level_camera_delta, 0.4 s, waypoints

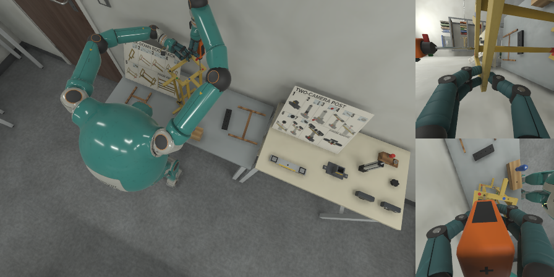R -33 791 726, -1 100 -2, -57 -2 -82, 35, tips 0 -26 145, 12 26 146, -12 26 146. L -106 952 814, 80 25 -54, -21 97 14, 4, tips 0 10 145, 12 -11 146, -12 -11 146. Base. Camera 1295, 1 94 33, 100 -1 0

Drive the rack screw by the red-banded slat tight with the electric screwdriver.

R501508501500500500485t500532486i500471488m500473490 L500501501500500500496t500468479i500525487m500527486 B500500500
